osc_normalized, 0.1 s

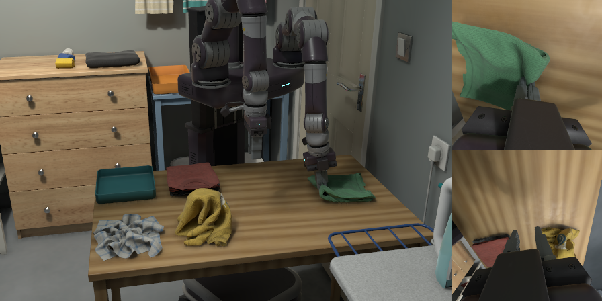R 329 -240 180, -1 0 -100, 87 -49 -1, 34. L 415 -16 27, 8 13 -99, -54 -82 -15, 6. Base. Camera 1400 -1242 792, -71 59 -38, 64 77 -1

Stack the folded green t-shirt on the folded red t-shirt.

[0.000, 0.000, 0.000, 0.000, 0.000, 0.000, 0.27, 0.005, 0.006, 0.060, 0.000, 0.000, 0.000, 1.00, 0.000, 0.000, 0.000]
